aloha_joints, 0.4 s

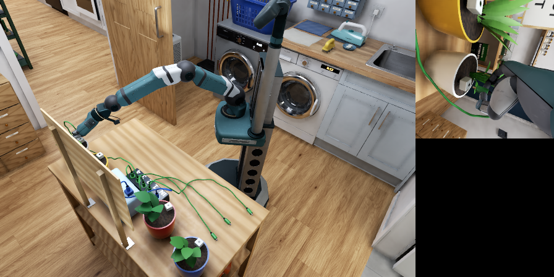R joints -26 48 63 8 -68, 798 337 162, 77 -24 -59, 27 96 -4, 2, tips 17 34 106, 18 58 107, 6 45 63. Torso joints 517. Base. Camera 171 1245 1038, 1 -73 -69, -100 -6 4
[-0.460, 0.842, 1.106, 0.142, -1.184, 0.02, 0.017, 0.034, 0.106, 0.018, 0.058, 0.107, 0.006, 0.045, 0.063, 0.517, 0.000, 0.000, 0.000]

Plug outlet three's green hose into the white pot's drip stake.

[-0.461, 0.850, 1.132, 0.091, -1.186, 0.00, 0.018, 0.041, 0.103, 0.020, 0.049, 0.103, 0.006, 0.045, 0.063, 0.517, 0.000, 0.000, 0.000]
